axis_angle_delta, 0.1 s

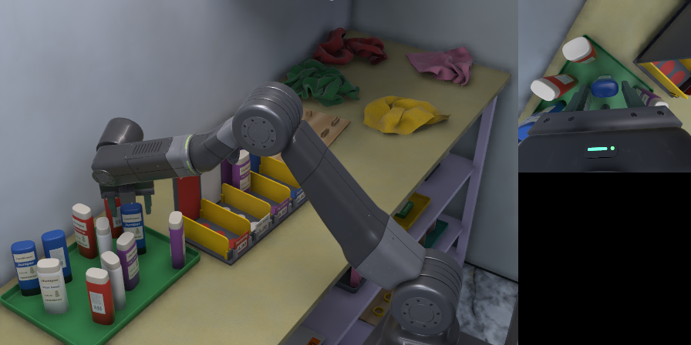R 728 58 128, 17 -20 -97, -75 -66 0, 63. Base. Camera -276 1054 1212, 45 -68 -58, -83 -56 0

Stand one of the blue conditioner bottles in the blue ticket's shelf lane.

position: 0.0 0.0 0.0; gripper: 4.3
base: 0.0 0.0 0.0
